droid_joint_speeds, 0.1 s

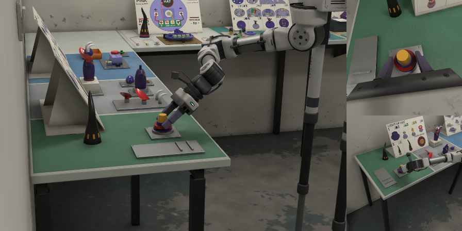R joints 44 76 -98 122 -153 78 78, 784 144 843, 74 7 -67, 10 -100 0, 58. Torso joints 610. Base. Camera 1116 1908 1455, -19 -93 -31, -98 20 1

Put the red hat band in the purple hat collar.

[0.00, -0.02, -0.03, -0.01, -0.04, -0.01, 0.01, 0.57, 0.000, 0.000, 0.000, 0.00]
